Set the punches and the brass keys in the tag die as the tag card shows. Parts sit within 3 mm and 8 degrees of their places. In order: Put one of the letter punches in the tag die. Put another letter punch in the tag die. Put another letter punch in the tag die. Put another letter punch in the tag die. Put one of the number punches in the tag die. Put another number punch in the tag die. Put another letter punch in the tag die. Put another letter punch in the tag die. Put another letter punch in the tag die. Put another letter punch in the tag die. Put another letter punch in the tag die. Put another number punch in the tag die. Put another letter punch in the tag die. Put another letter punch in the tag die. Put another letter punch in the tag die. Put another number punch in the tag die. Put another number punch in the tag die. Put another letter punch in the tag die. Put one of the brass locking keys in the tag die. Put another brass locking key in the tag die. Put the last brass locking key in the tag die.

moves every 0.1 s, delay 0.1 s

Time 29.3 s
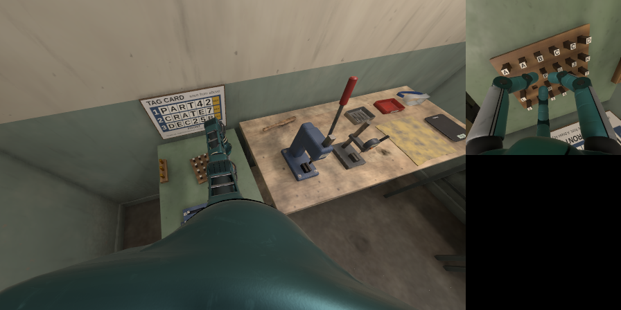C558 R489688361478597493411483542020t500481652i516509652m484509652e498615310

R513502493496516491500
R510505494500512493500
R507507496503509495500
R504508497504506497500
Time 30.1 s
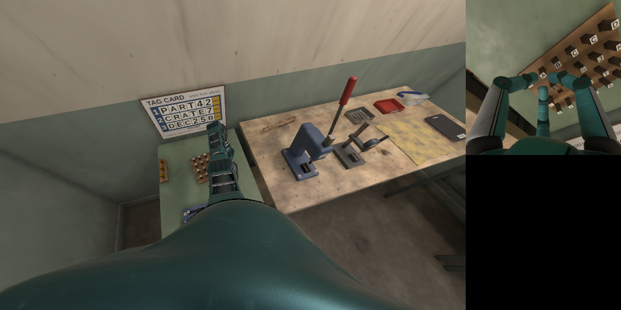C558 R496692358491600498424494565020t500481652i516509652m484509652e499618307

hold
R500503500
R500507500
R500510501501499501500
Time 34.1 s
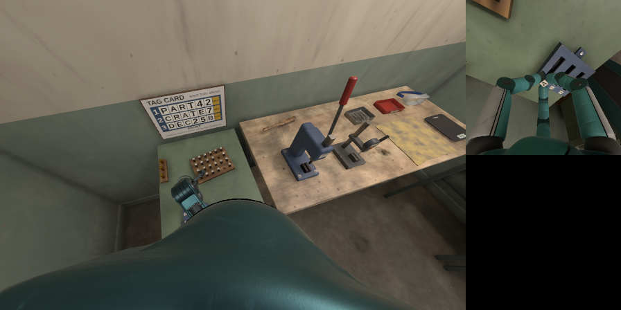C558 R459682301499600494545495411011t500486651i512507652m488507652e511647244

R495507482502485498500t500503499i494497497
R496508487501489499500
R498508492501494499500
R499507496500497500500
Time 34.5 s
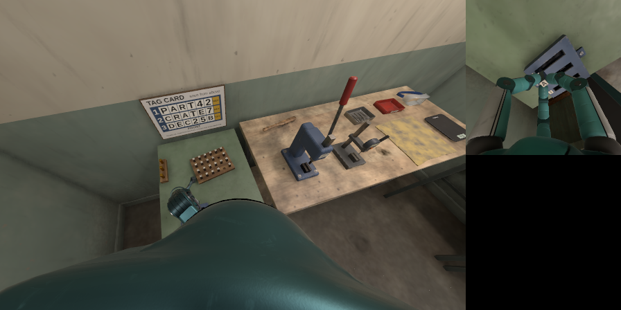C558 R457686295503600498563496422011t500486652i512507652m488507652e515646241

hold
R500501500500500500500
hold
hold
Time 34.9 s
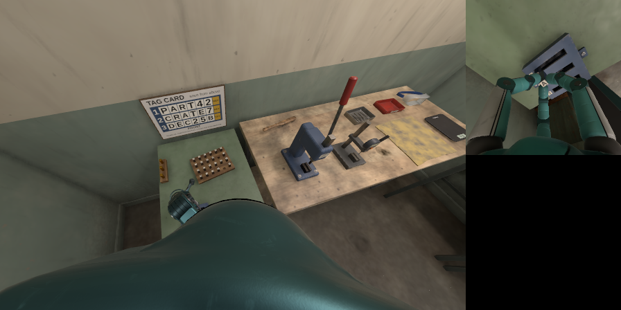C558 R457687294503600498564496423011t500486652i512507652m488507652e515646241

R502502500502500504500
R505506500503501507500
R504510499502501506500
R501513499
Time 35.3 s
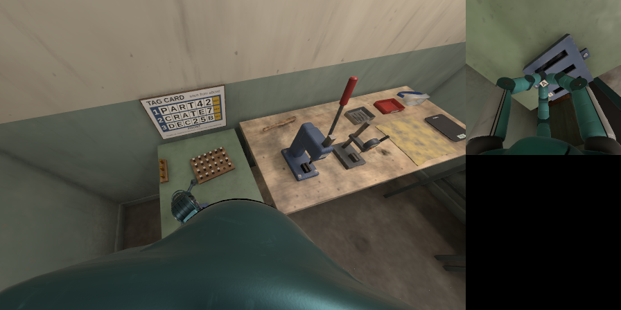C558 R458689294497600501563502422011t500486652i512507652m488507652e519646236

R500513500
R499512501
R499511500
R499510499
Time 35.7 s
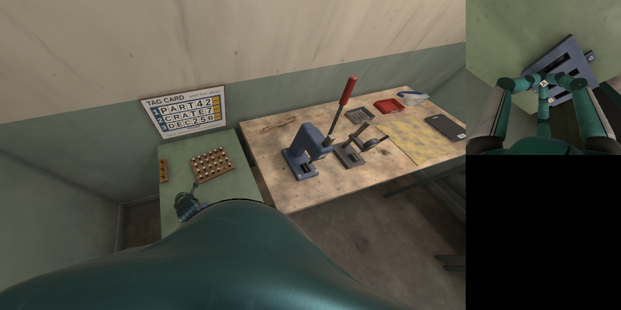C558 R458694294496600501563503422011t500486652i512507652m488507652e520646236

R499507499
R498505499
R498504500
R499503501
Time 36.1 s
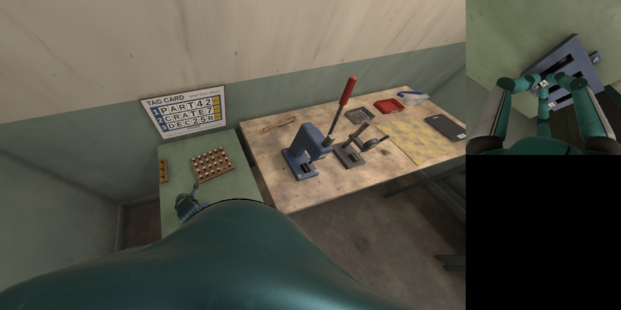C558 R457697294496600501563503422011t500486652i512507652m488507652e520646236

R500502500
hold
hold
hold
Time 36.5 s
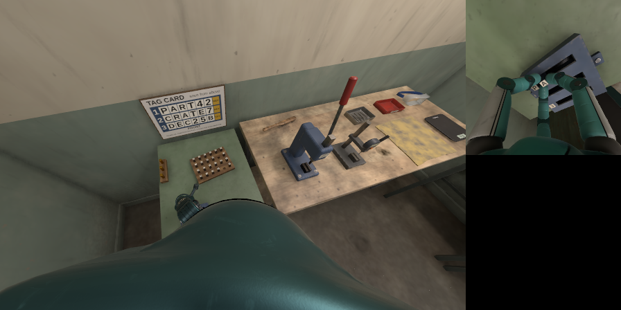C558 R457698294496600501563503422011t500486652i512507652m488507652e520646236

Rt500502499i497498499m503498499
Rt500500501i499500500m501500500
Rt500499500i501501500m499500500
Rt500498500i502501500m499501500
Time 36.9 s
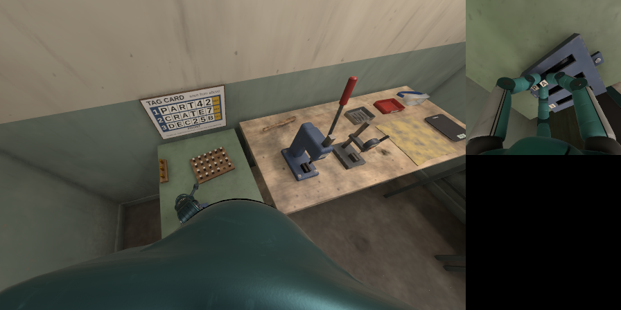C558 R457698294496600501563503422013t500485653i513507652m488507653e520646236

Rt500498499m498501499
Ri502501500
Rt500499500
hold
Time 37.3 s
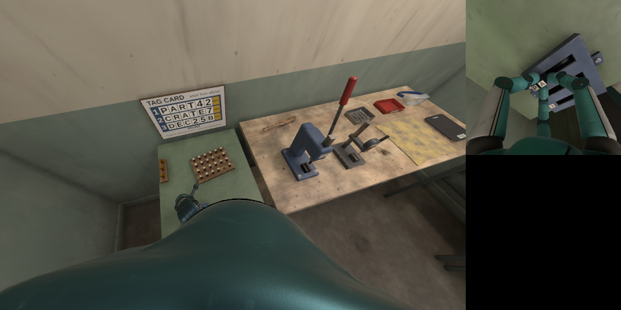C558 R457698294496600501563503422017t500483652i515508652m486508652e520646236

R500497500
R500493500m499501501
R500486501
R501478503500502500500t500499500i501500500
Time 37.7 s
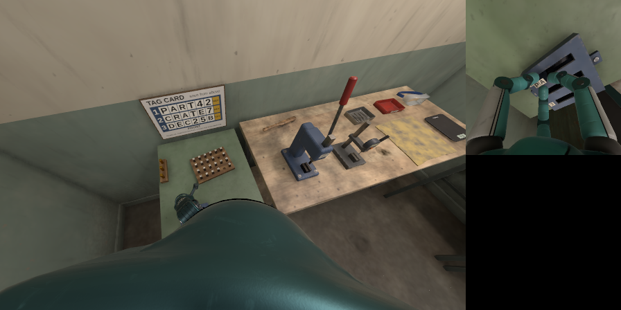C558 R457695294496600501563503422018t500483652i515509652m485509652e520646236

R503477513499511500500m499501500
R507482527498523500500
R510489540497533501500
R512496548497539501500
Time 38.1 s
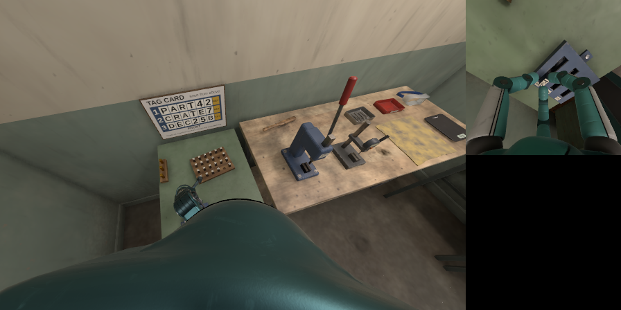C557 R459687302495600500543502410020t500482652i516509652m484509652e516646239

R514500551497543502500
R515501552498544502500
R515500552499544502500
R514500551500544503500
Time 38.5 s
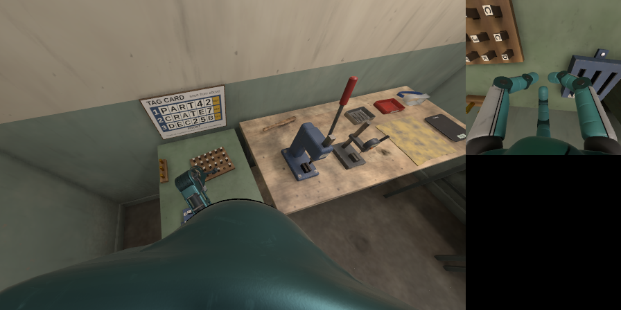C558 R465687324491600499480498402020t500482652i516509652m484509652e505646252

R514501551500543503500
R514501551500542503500
R512500547501540503500
R512500544501538503500
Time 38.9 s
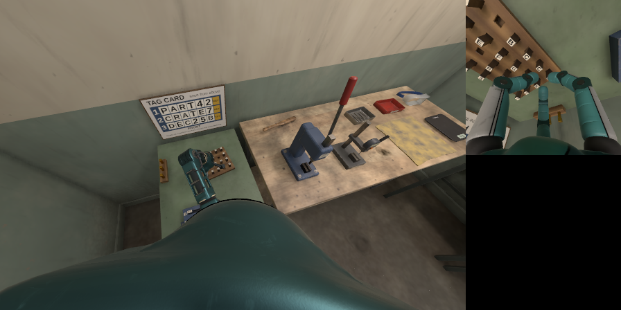C558 R472687349487599507420494440020t500482652i516509652m484509652e495639276

R511500539502534502500
R510500535502530502500
R508501530502526502500
R506503526502523501500
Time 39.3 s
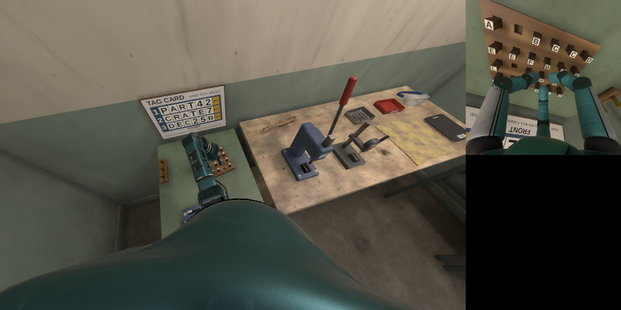C558 R476688365488598515402491482020t500482652i516509652m484509652e491630292

R505506521501519501500
R504509516501513501500
R503509510501508500500
R502507504501504500500
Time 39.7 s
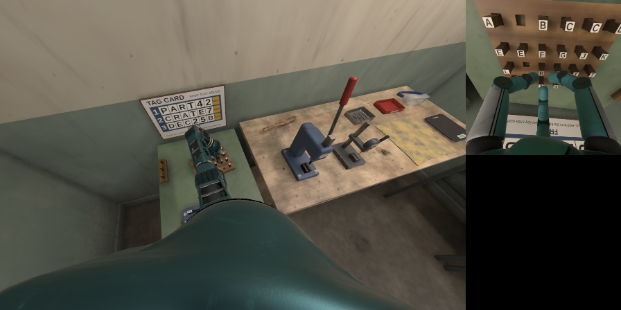C558 R478691371491598518400490502020t500482652i516509652m484509652e489623300

R501505501
hold
R500500500500500500500
hold
hold
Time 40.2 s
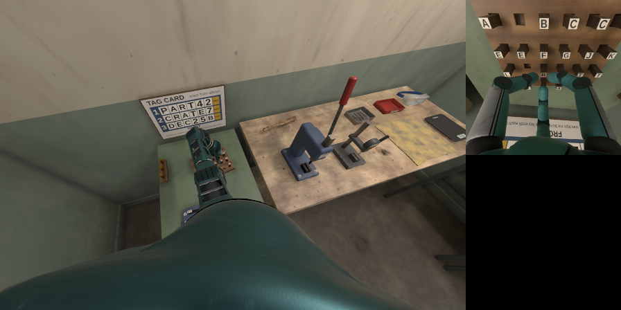C558 R478693372491598519401490504020t500482652i516509652m484509652e489621302

R500504500
R500507500499500500500
R500509500
R500510501
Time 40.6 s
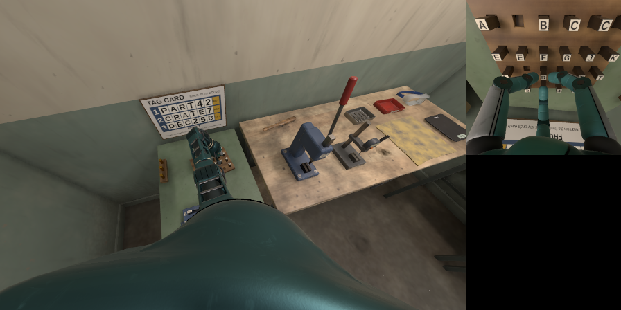C558 R478695372491598518401490505020t500482652i516509652m484509652e488620303

R500510500
R500507500t500502500i498499500m502499500
R500505500t500504500i496498500m504498500
R500503500
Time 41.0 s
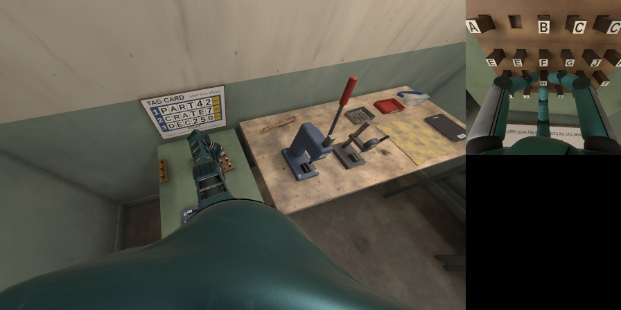C558 R478699372491598518401490505018t500482652i515509652m485509652e488618304

Rt500504500i496498500m504498500
Rt500502500i501500500m504498500
Rt500499500m504497500
Rt500502499i496497498m504498498
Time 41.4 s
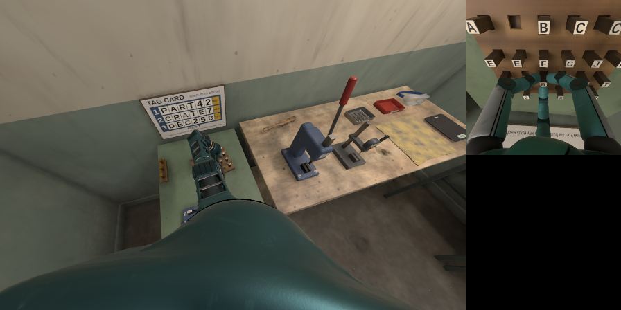C558 R478699372491598518401490505013t500485653i514508653m489507653e487617305

Rt500506497i490494495m506496495
R500496500i492495496m505497496
R500491500t500505498i494496498m504498498
R500484500m503498499
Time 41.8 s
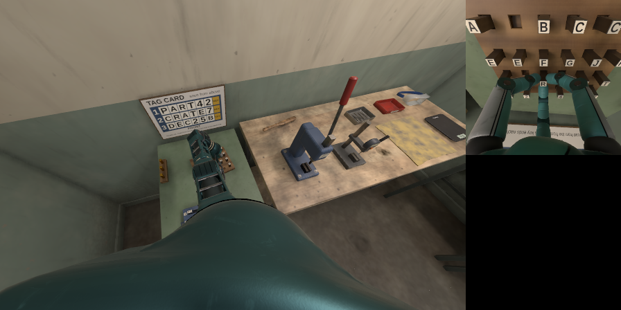C558 R478698372491598518401490505009t500486652i512507652m491505651e488617305

R500477499i495497498m502498499
R501471493500495500500
R501470485499487500500i494497497
R501480472499476500500m503498498
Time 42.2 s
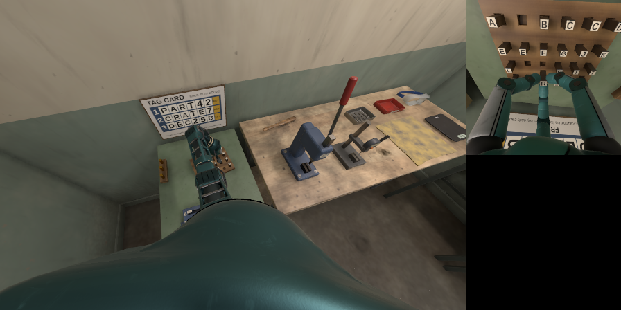C558 R478687370490598518400490499010t500486652i512507653m490506652e489623300

R501491461499466499500t500506498i493496496m504497498
R502498453499461499500m504497498
R501500452499459499500m503497498
R501502453499459498500
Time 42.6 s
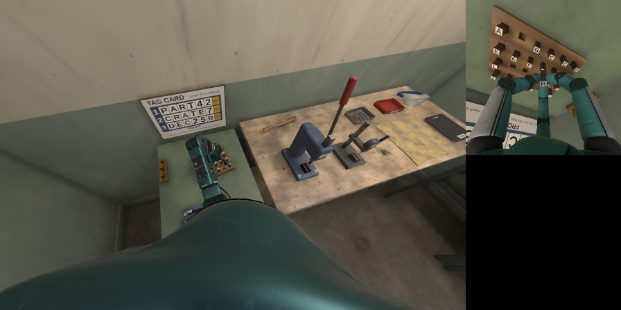C558 R479683353484598510413491451009t500486652i512507652m491505652e496637282

R500502456500461498500
R500502460500465499500
R501503464500468499500
R501507468500472499500
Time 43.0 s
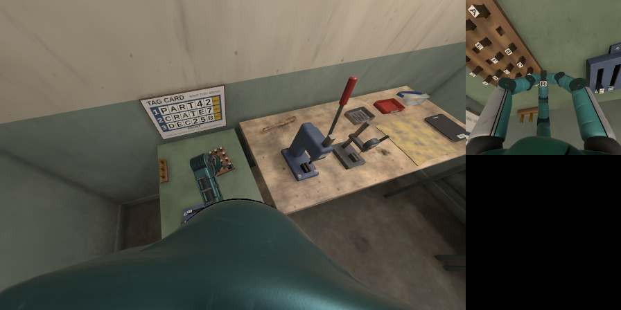C558 R479684332485599500458493410009t500486653i512507652m491505651e505645258

R501511473500476500500t500505498m502498499
R500516482499484500500t500504498i494497497m501499499
R500521491499493500500i495497497
R500520497500498500500
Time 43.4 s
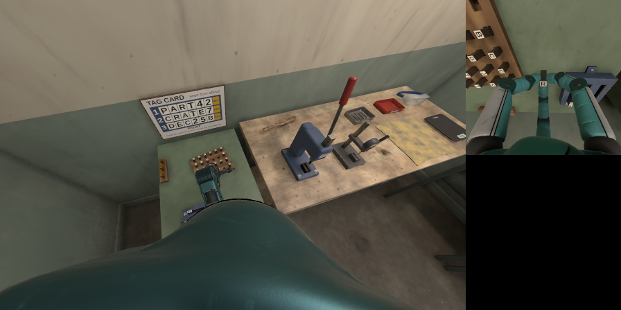C557 R479690324486599496481493402010t500486653i512507652m490506652e508646251

R500516500m501498499
R500511500
R500507500
R500504500
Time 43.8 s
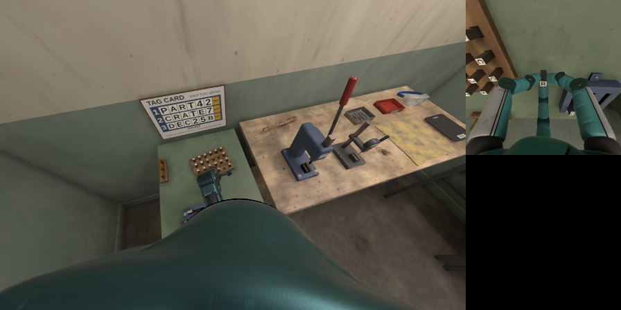C558 R479696324486599496482493402010t500486652i512507652m490506651e509647248

R500501500
hold
hold
R499503500501500497500
R498506499503500495500
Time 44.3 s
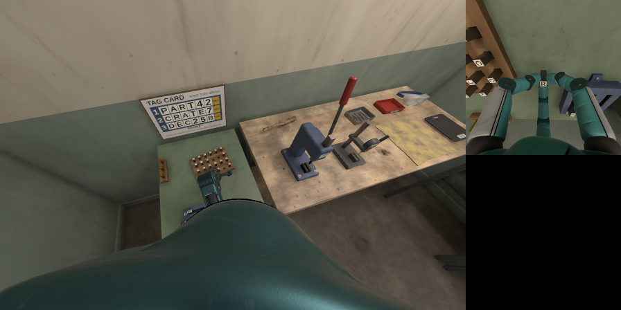C558 R479697324486599496482493402010t500486652i512507652m490506651e509647248

R498506499
R500506499
R500505500
R500504500
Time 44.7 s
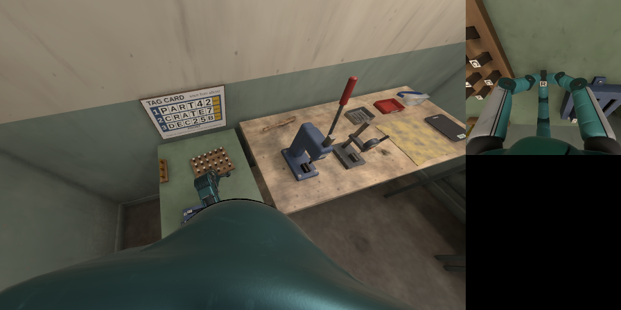C558 R479699323490600498482497402010t500486652i512507652m490506651e509647248

R500503500
R501502500
hold
R500500500
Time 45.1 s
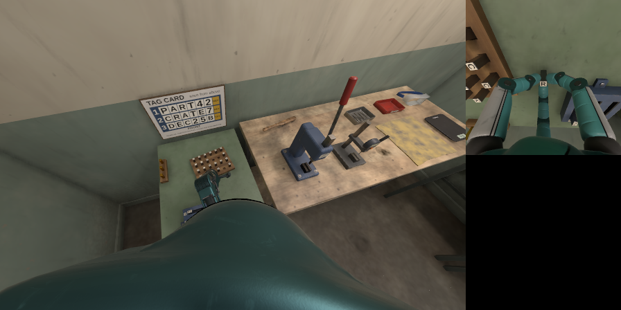C558 R479701324490600498482497402010t500486652i512507652m490506651e509647247

hold
hold
Rt500502499i497499499m501499500
Rt500499500i499500500m501500500
Ri501500500m499501500
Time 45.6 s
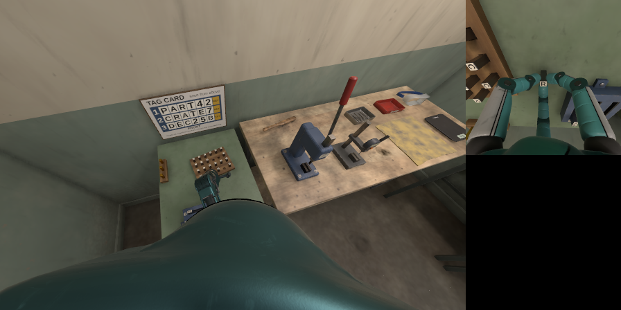C558 R479701324490600498482497402010t500486652i513507652m490506652e509647247

Rt500498500i502501500m498501500
Rt500498500i502501500m497502500
Rt500497500i502501500m497502500
Ri502501500
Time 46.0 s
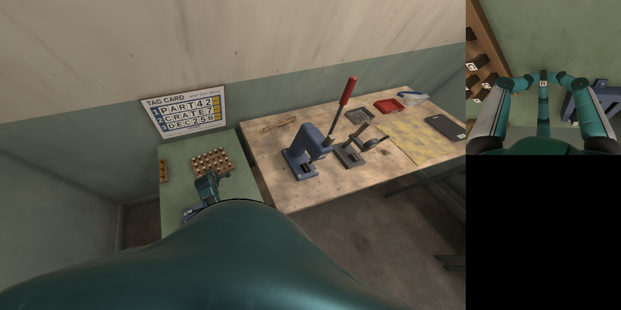C558 R479701324490600498482497402016t500483653i515508653m488507652e509647247

Rm497501500
R500498500
R500495500m498501501
R500490500500503498500
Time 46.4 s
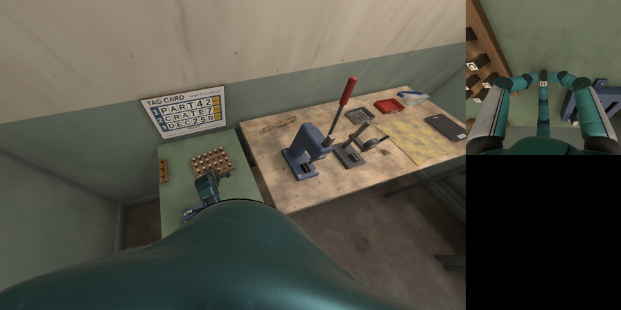C558 R479700324490600498482497402019t500481653i516509653m485509652e509647248

R500485500500508497500m499501501
R499486501499513495500
R499491501497519493500
R498495501496522492500
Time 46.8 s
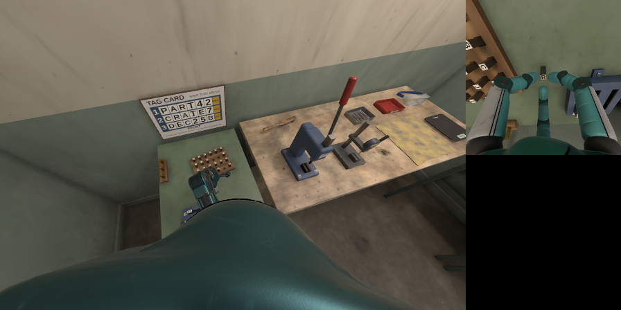C558 R479695324496600499467497406020t500481653i516509653m484509653e507646250

R498498502496522492500
R499500502496519493500
R500500501496516494500
R500499501496514495500
